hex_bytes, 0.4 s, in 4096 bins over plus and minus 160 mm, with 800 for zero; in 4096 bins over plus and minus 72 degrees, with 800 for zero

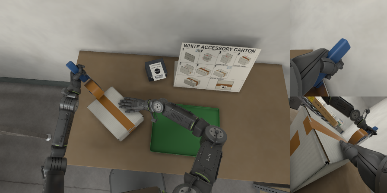R -73 1003 266, -33 94 11, -93 -34 12, 25, tips 46 87 62, 23 121 81, 4 129 85, -15 123 80, -33 104 70. L -306 785 426, 71 -20 67, 63 -23 -74, 0, tips 29 -56 84, 18 -38 97, 4 -24 69, -8 -22 70, -18 -29 72. Base. Camera 1066, 0 95 32, 100 0 0

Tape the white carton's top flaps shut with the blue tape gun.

800800800800800800E178008008008008008008008008008008008008008008007ED80A810800800800FFF800800800800800800800800800800800800800800800800800800
